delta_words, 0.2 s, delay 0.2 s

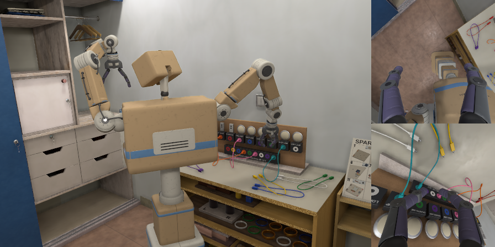R 461 548 1646, -1 92 38, -99 -5 9, 24, tips 0 -20 146, 0 20 147. L -392 152 1602, -4 99 15, 96 0 29, 126, tips 0 75 146, 0 -74 147. Base. Camera 741, -1 23 97, 100 5 0

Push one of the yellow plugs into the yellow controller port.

R near 1 open 1t500500500i500500500 L near 1 B472482500
